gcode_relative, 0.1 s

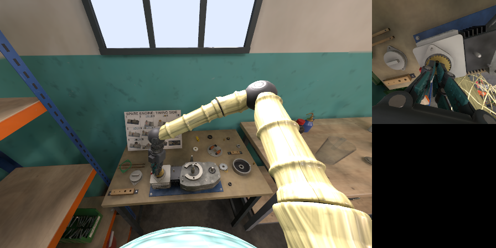R 551 131 930, -17 12 -98, -57 -82 0, 7. Camera 136 -7 1577, 79 -6 -61, -7 -100 0

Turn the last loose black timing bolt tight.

G91 G1 X2.1 Y1.6 Z0.0 A0.0 B0.1 C-9.3 S0.0
